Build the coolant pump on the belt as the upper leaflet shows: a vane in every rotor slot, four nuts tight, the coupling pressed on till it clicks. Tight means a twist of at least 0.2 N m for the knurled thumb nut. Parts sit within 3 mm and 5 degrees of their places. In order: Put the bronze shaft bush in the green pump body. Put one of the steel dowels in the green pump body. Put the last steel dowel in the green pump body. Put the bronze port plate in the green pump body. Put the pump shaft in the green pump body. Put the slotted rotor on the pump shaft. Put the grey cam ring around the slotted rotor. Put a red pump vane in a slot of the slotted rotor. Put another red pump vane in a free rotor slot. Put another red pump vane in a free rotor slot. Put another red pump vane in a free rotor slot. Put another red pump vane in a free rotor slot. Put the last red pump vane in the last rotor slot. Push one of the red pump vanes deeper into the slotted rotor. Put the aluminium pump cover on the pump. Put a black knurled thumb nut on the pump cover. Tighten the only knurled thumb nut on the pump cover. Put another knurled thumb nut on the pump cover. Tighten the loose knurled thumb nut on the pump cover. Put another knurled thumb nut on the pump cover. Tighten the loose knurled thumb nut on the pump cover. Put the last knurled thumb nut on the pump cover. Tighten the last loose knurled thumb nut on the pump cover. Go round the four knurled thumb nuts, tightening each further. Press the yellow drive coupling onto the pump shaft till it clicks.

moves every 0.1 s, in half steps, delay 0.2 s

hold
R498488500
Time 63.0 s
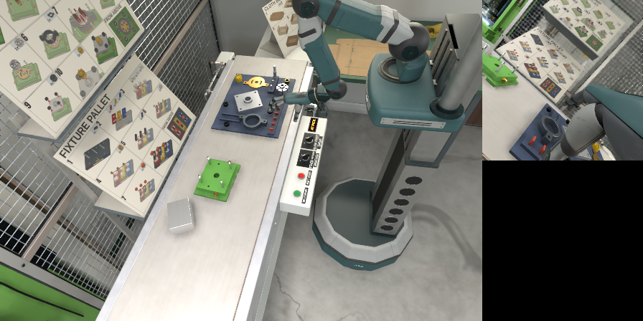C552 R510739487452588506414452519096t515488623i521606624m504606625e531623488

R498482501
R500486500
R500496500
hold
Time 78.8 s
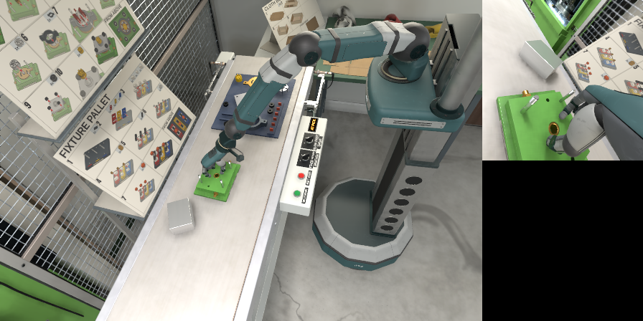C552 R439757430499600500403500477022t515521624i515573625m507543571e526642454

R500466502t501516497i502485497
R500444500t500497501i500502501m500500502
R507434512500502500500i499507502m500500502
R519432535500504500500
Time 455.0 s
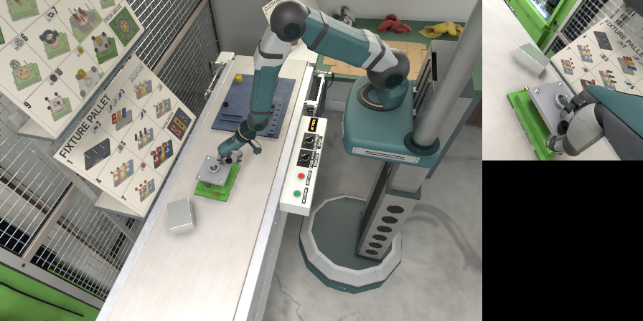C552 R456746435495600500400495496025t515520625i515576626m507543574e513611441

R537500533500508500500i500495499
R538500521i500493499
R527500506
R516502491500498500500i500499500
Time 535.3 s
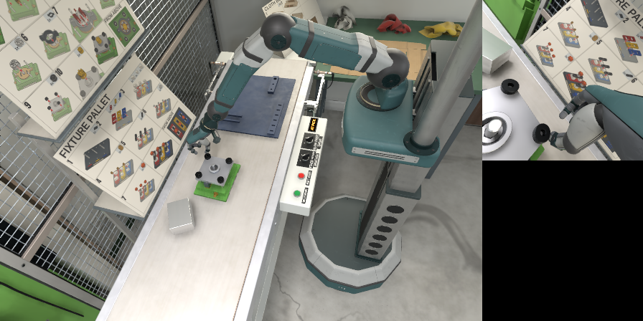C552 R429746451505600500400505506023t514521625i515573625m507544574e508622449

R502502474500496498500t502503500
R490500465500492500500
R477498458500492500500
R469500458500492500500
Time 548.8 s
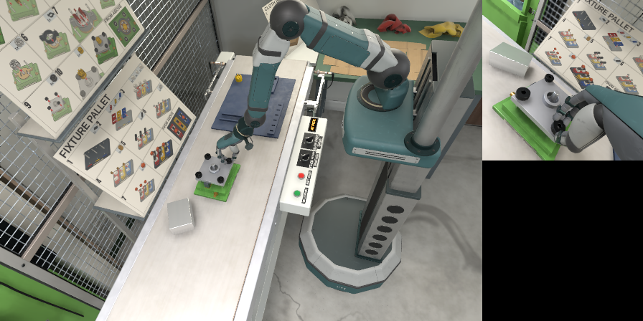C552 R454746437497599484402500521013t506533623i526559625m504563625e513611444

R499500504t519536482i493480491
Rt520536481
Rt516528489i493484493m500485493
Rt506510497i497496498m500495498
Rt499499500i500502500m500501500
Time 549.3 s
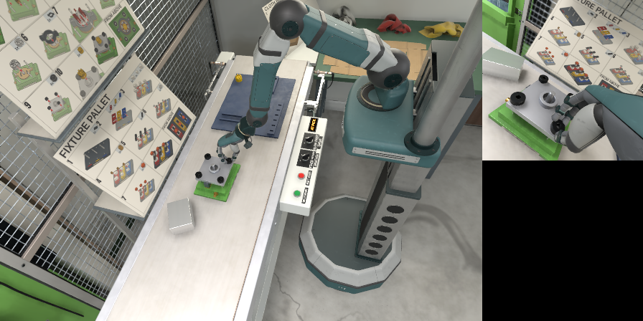C552 R454745438493597478404500528012t507534623i527558624m506563625e513611444

Rt500498500i501504500m500503500
R499502504t501496500i501505500m500505500
Rt506491501i499511501m500510500
Rt509490501i498510501m501506500
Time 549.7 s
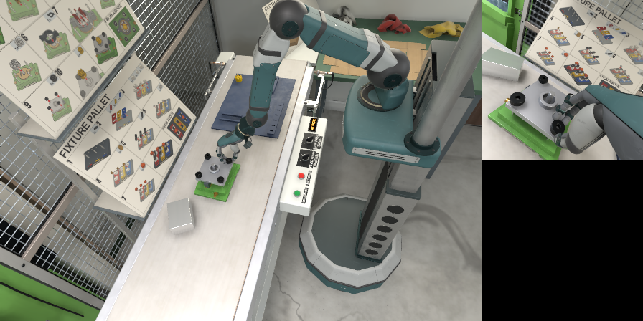C552 R454746438494597478404500529019t506530623i528562624m505566625e513611444

Rt508494501i497506501m501501500
Rt504499501
Ri498499500
R500498500
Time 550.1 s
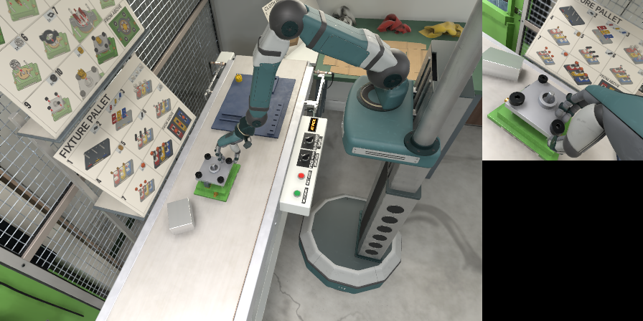C552 R454746438494597479404500529034t514522624i525571626m506571625e513611444

R500486500
R500472500t501500500
R495458497504494501500
R485452492507488497500
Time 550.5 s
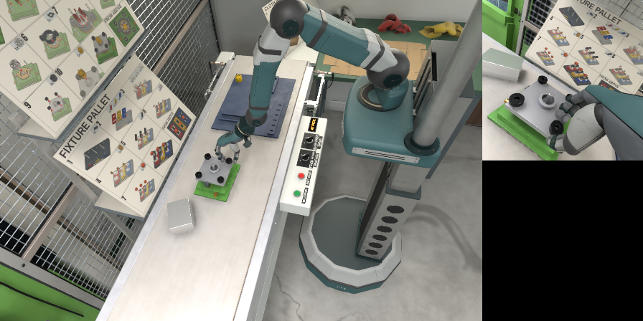C552 R454743438494597479404500529032t515523625i524570626m506570625e515609444

R473462485513480497500
R464480479517474498500
R462494477519470496500
R462498477519470498500
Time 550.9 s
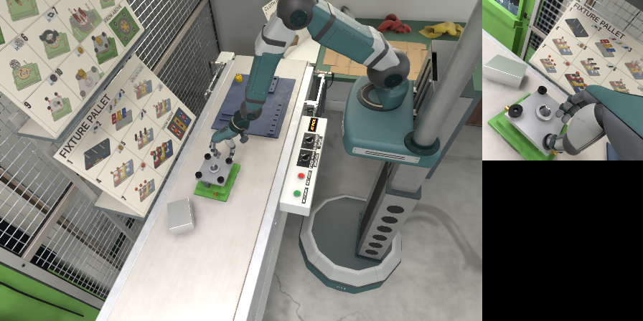C552 R449736435497599486401499516033t515523625i524570626m506570625e518605443

R464498477518470500500
R465498475518470500500
R462498477518470500500
R464500477518470502500
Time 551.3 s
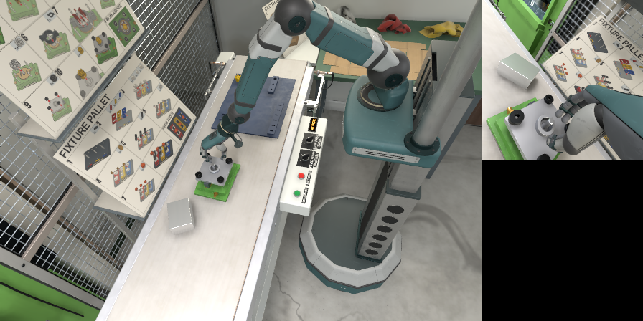C552 R443735432500600498400500497033t515523625i524570626m506570625e516607441

R464500477519470505500
R465500475519470506500
R465504475519470506500
R465506475519470506500
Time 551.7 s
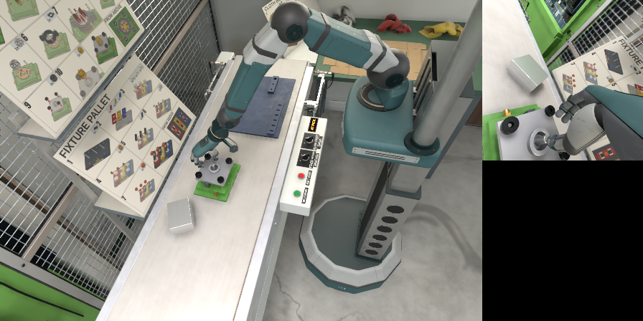C552 R434735427496599513404500472033t515523625i524570626m506570625e514611437

R464520477519472508500
R468532480517476508500
R480546487509484506500
R493548494503494503500
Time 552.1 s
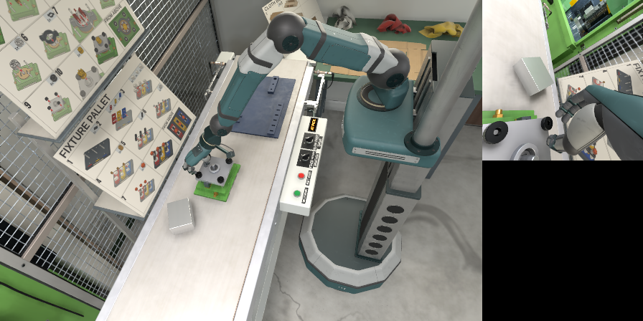C552 R426739423488596524411500454033t515523625i524570626m506570625e510618434

R500532498
hold
R500500498
hold
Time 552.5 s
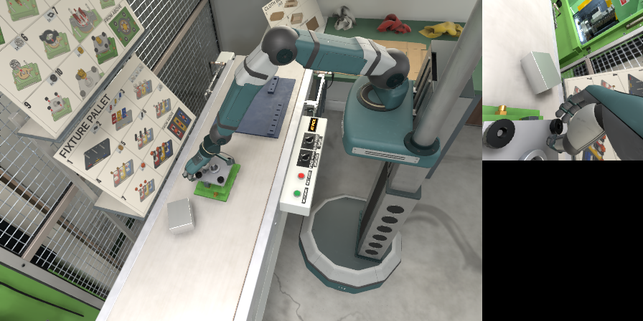C552 R425746422486596526413500451033t515523625i524570626m506570625e508623433

hold
hold
Rt500505500i500494500m500495500
hold
Rt500505500i500494500m500495500
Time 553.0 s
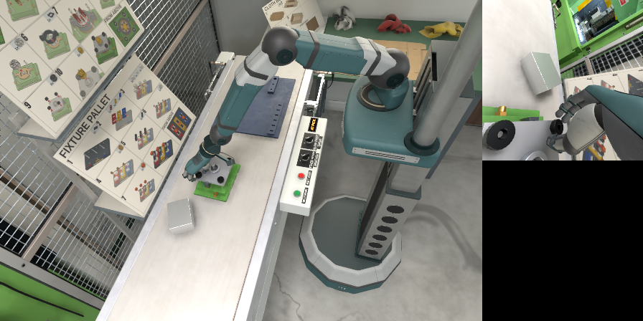C552 R425746422486596526413500451031t515524625i524569626m506570625e508623433

Rt500505500i500494500m500495500
Rt500505500i500494500m500495500
Rt500501499i500498499m500499499
Rt501516495i498492497m500493497
Rt503530488i497485494m499486493
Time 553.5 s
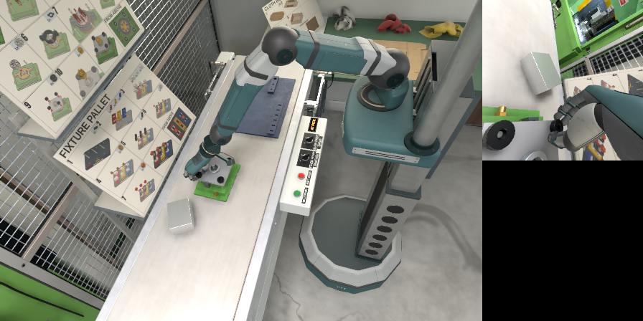C552 R425746422486596525413500451020t515528625i524563626m506564626e508623433

Rt504539482i497480492m499481491
Ri497480492
Rt504538482i496480492m499481491
hold
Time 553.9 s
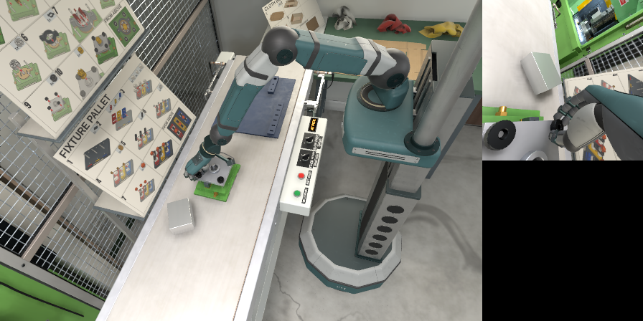C552 R426746422486596525413500451016t516531624i525560625m507564625e508623433

Rm498480490
hold
hold
hold
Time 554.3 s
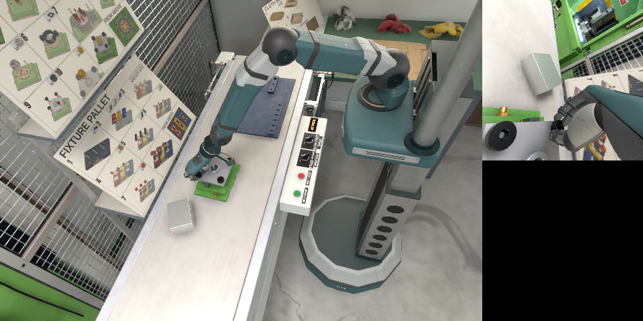C552 R426746422486596525413500451016t515531624i523561625m503563625e508623433

R497498505496506499500
R497498505489516495500
R494498507483524492500
R494498507481526492500
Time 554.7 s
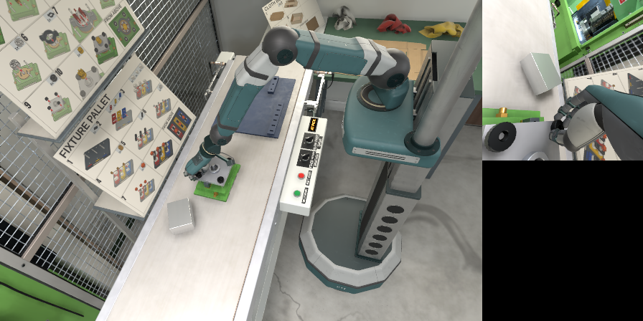C552 R426746422488597523411500455015t516531624i523561625m502562625e508623434

R496498507481528494500
R496498507479530495500
R496498507479530495500t503537482
R496498507479530495500
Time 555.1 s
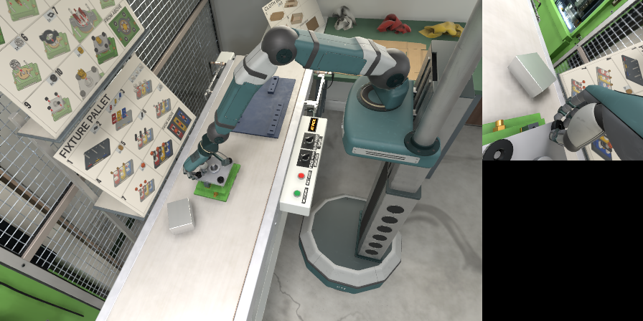C552 R426746422496599512404500471015t515531624i523561625m503562624e507623434

R498498510480530497500
R498498510480530499500
R500498510478530499500
R500498510478532499500
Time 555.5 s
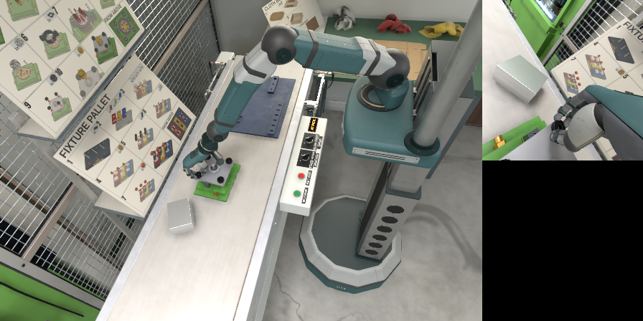C552 R425746422500600498400500491015t514531624i523561625m503562624e507623435

R500500510477530501500
R500500508479530503500i497480491m503483492
R500498508483522502500
R501498506491512502500
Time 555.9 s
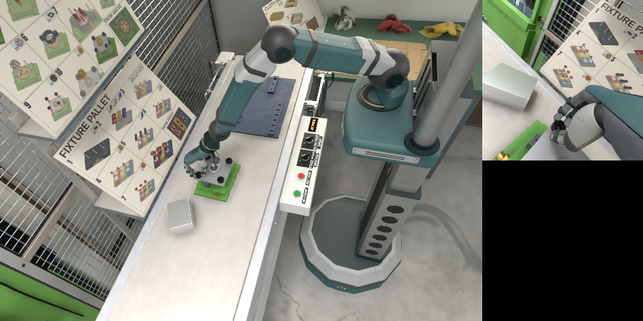C552 R425746422497598482401500514015t513531624i524561625m504562624e507623437

hold
hold
Rt504529488i497484494m499487495
Rt501511497i499495498m499495498
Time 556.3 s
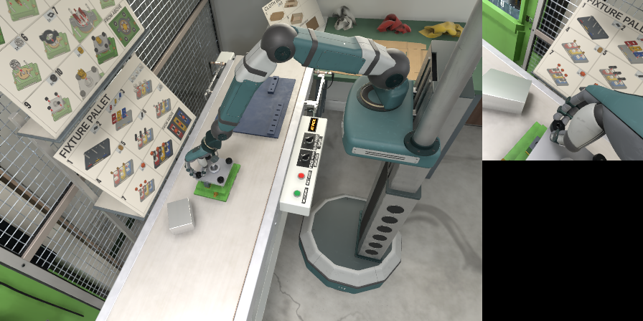C552 R425746423495598478402500519016t514530624i526561625m507563625e507623437

Rt500499500i500501500m500501500
Rt500497500i499503500m500503500
Rt500496500i500505500m501505500
Rt501492500i500509500m500509501
Rt501494500i499508500m500507501
Rt501497500i499504500m499502501
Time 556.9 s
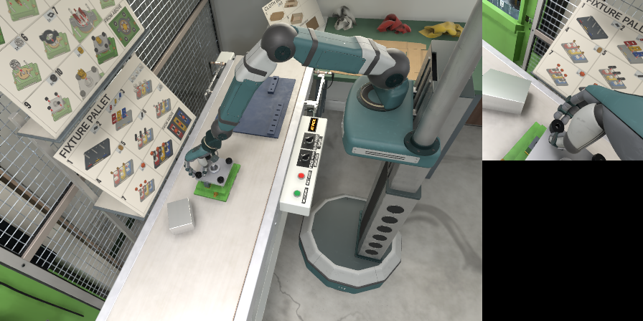C552 R425746423495597478402500520027t514525624i525567625m507568625e507623437

Ri499500500
hold
R500500500502496499500
R499500496519474498500
R499500494537450498500
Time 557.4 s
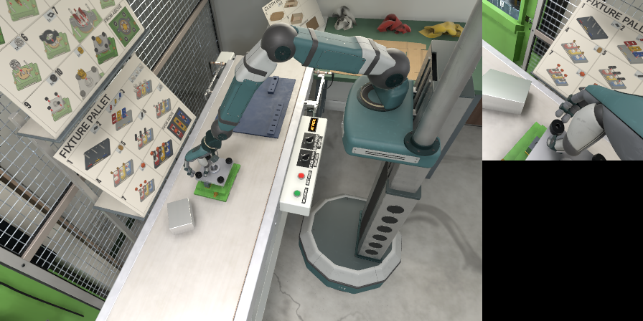C552 R425746423495597478402500520033t515522624i524571626m506570626e507623437

R500500492547436501500t500501500
R502500490548434505500
R504500491547436511500
R506500493542442514500
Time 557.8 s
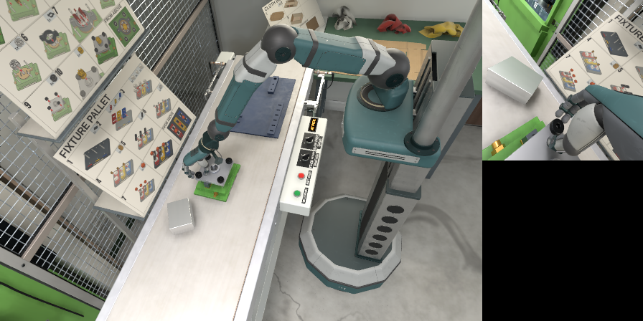C552 R425746423498600504401499484033t515523624i524570626m506570626e507623435

R503500495526462510500
R501500496511484505500
hold
hold
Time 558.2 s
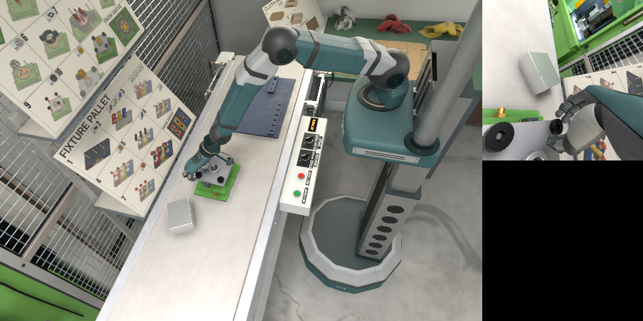C552 R425746422486596525413500451032t515523624i524570626m506570626e508623433

Rt500505500i500494500m500494500
hold
Ri500494500m500494500
Rt500504500i500494500m500494500
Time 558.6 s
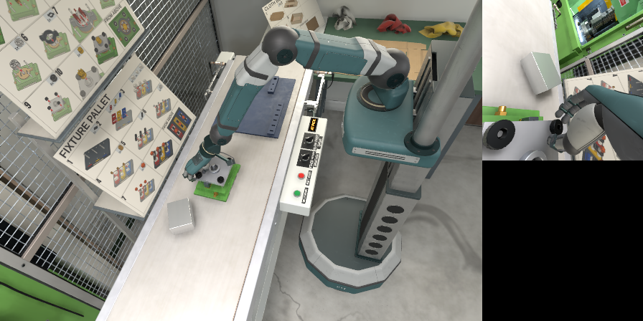C552 R425746422485596526413500451025t515526624i524566626m506566626e508623433

Rt500499500i500494500m500499499
Rt500501500i500499500m500498499
Rt502515495i498493497m500492496
Rt503531488i497486494m499485493
Rt505539481i496480491m499480490
Rt504537483
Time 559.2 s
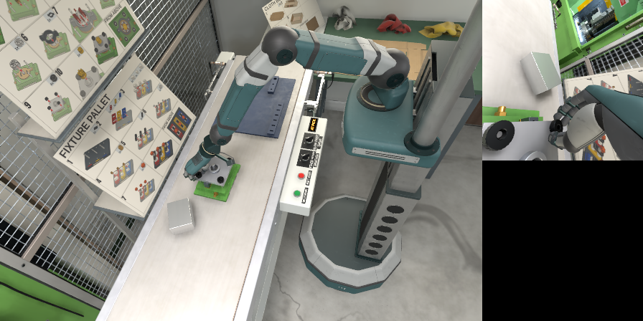C552 R425746422486596526413500451017t515530624i524562625m506563625e508623433

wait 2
Rt504537482
Rt504535484i498482493m497482492
R501500502498502500500t502528489i499486495m497485494
R499498504493510496500t502527490i499487496m498486494
R499498504485520492500
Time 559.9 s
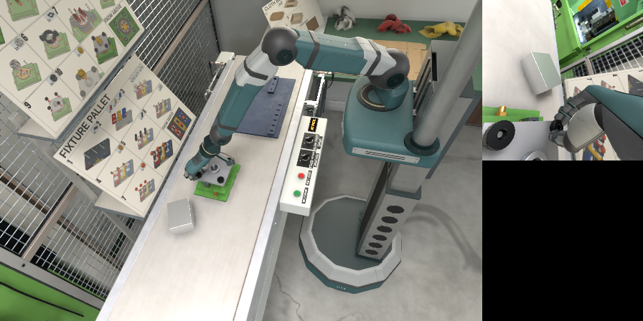C552 R425746422486596526413500451017t516530624i523562625m507563625e508623433

R497498503481526492500t502527489i498486495
R497498503481528494500t503528489m499485493
R499498506481528494500t504530487i497485494m498484492
R499498506481528494500t506532486i497485494m498482492
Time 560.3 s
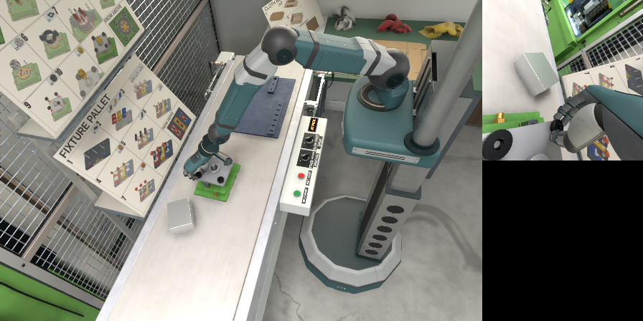C552 R425746422493598517407500464017t514530624i524561625m507563625e507623434

R499498506481530495500t507536484i496483493m499481491
R499498506478530497500t508537483i496482493m500481491
R499498506480530497500t509537483
R500498508480530499500t511537482
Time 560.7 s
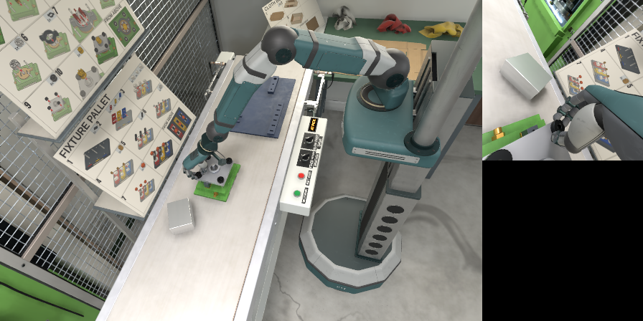C552 R425746422499600503401500484015t511531623i525560625m506563625e507623435

R500500508480530499500
R502500509480530499500
R503500507479528501500
R503500507481526504500
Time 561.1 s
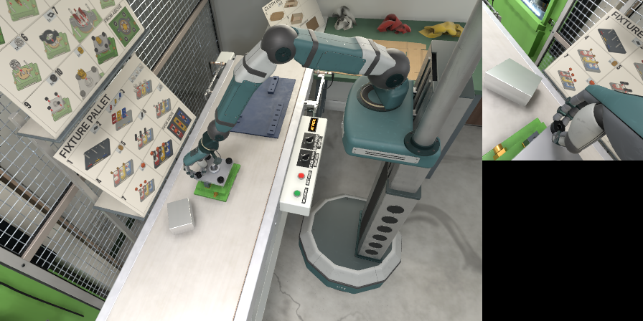C552 R425746422499599489400500505015t510531623i524560625m506563625e507623436

R501500506487518501500t514536482i496483492m499479490
hold
Rt515535483i496481492m501481491
Rt515535483i495480491m505484492
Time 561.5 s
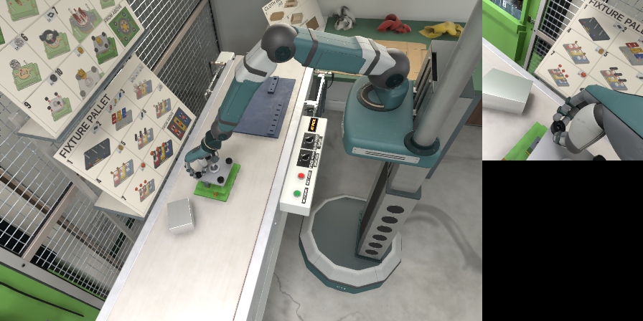C552 R425746423496598478402500519013t509533623i525561625m502561625e507623437

Rt512527490i496485494m505488495
Rt504510497i498495498m500495498
Rt499500500i501500500m496500500
Rt499498500i500502500m496502500
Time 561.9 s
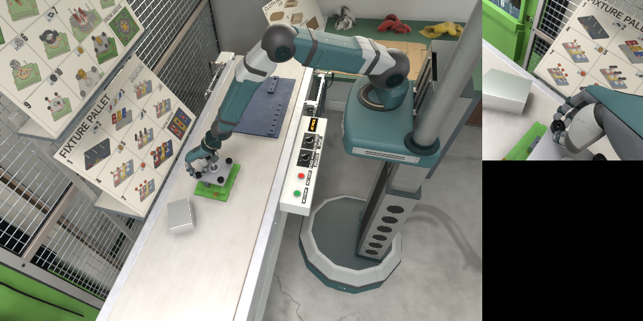C552 R425746423496598478402500519015t510532623i524562626m504561625e507623437

Rt499496500i500504500m497505500
Rt503493500i500508499m501510500
Rt506492501i499507500m504507501
Rt506495501i499504500
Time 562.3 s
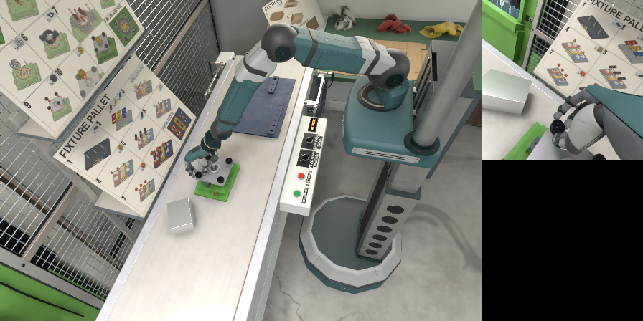C552 R425746423496597478402500520021t508528623i525565626m499564625e507623437

Rt504499501m504501500
R502500500m503501500
R502500500504496501500m503501500
R499500496519474498500
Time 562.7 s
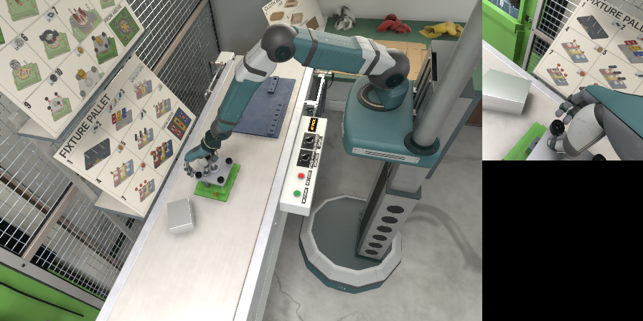C552 R425746423496597478402500520033t514522624i524571625m503570625e507623437

R498498491537450498500
R500498492547436501500
R502500492548434505500
R504500491547434511500
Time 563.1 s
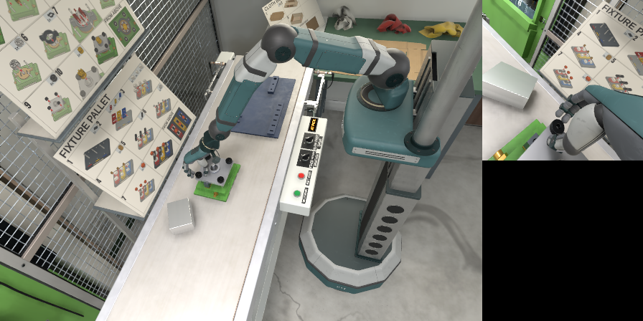C552 R425746423499600495400499496033t515523624i524571625m506570625e507623436

R506502491542440514500
R503500495526462510500
R500500498
R500500500501498502500
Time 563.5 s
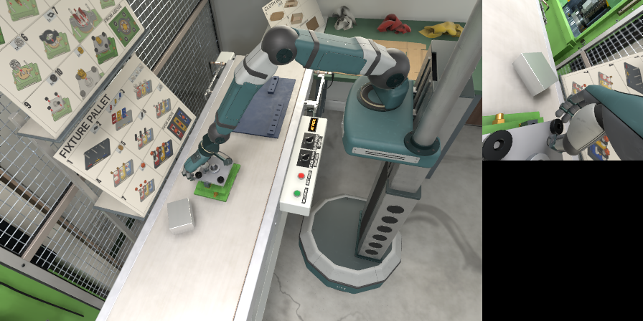C552 R425746423489597522410500457033t515523624i524571625m506570625e507623434

hold
hold
Rt500505500i500495500m500495500
hold
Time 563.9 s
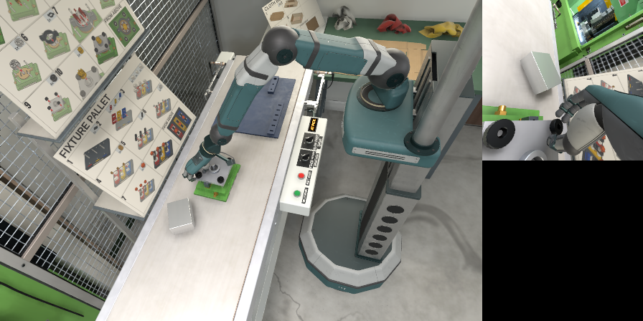C552 R425746422485596526413500451033t515523624i524571625m506570625e508623433

Rt500505500i500494500m500495500
Rt500504500i500494500m500495500
Rt500502500i500494500m500495500
Rt500501500i500499500m500499500
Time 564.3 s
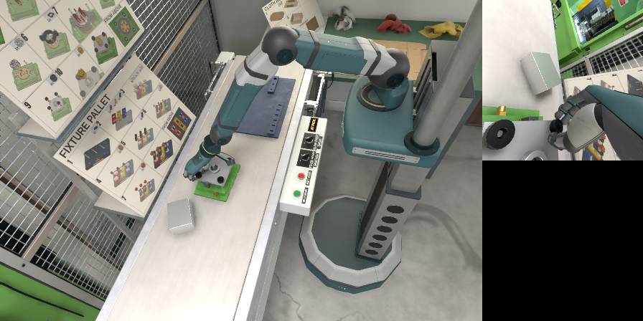C552 R425746422485596526413500451023t515527624i524565626m506565625e508623433

Rt501515496i498493498m500494497
R502500500499502498500t503530488i497486494m499487493
R500500502493510496500t505540481i497480492m499482491
R497498503485520492500t505538482m499482491
R497498503481526492500m499481491
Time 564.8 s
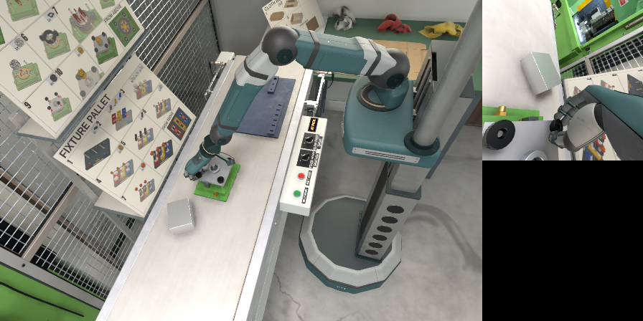C552 R426746422487596525412500452018t515530624i524562625m506563625e508623434

R497498505481528494500t505535483i496483493
R497498505481528494500t504529488i496488495m498484493
R497498505481528494500t506531486i496488495
R498498508481530495500t508535484i496486494m499481491
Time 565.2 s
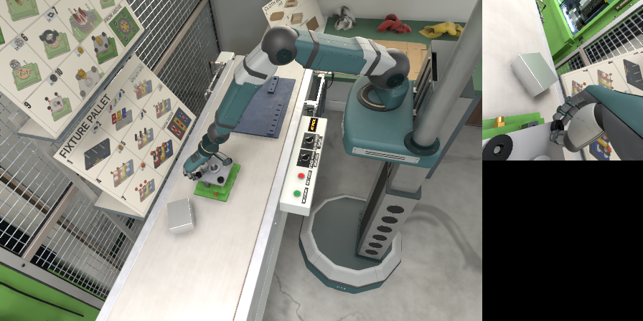C552 R425746422495599514405500469016t513531624i525560625m507564625e507623434

R498498508480530497500t509538481i496483493m500480490
R498498508478530499500
R498498508478530499500t511538481
R498498508480530499500
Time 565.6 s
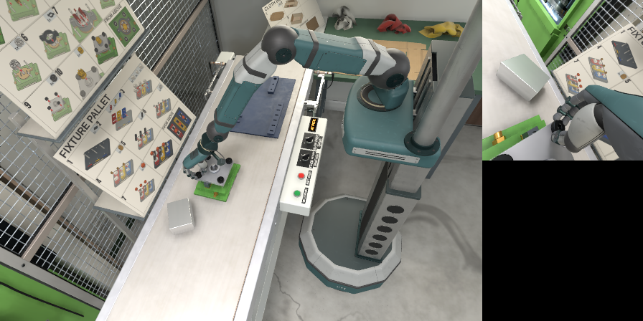C552 R425746422500600500401500489015t511531624i525560625m507564625e507623436

R500500508480528499500
R500500508479528501500
R500500508481526504500t515537481
R501500506487518503500
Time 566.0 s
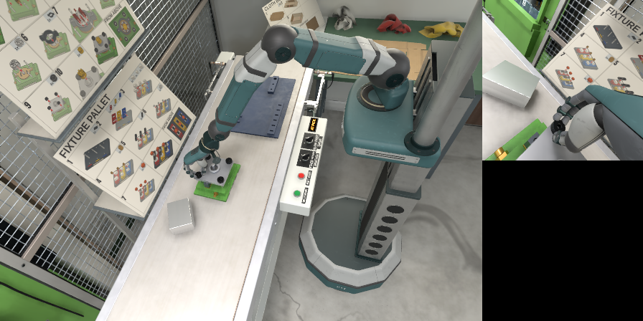C552 R425746422499599485400500509015t508532623i525560625m507564625e507623437

hold
Rt518537482i496482493m498478490
hold
Rt515528489i496487495m499483493
